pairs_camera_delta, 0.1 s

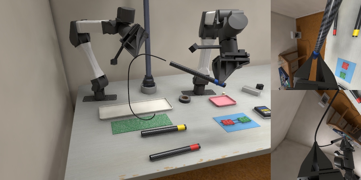R -1 -126 644, 40 55 -73, 64 40 66, 2. L 285 -29 601, -1 98 -20, 0 20 98, 15. Camera 1325, -3 -89 -46

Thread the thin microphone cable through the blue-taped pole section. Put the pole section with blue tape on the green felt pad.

R: position x=+3 y=+2 z=-1 rotation rx=-0.1 ry=+0.5 rz=+0.1 grip=-2 | L: position x=+0 y=+0 z=+0 grip=-10
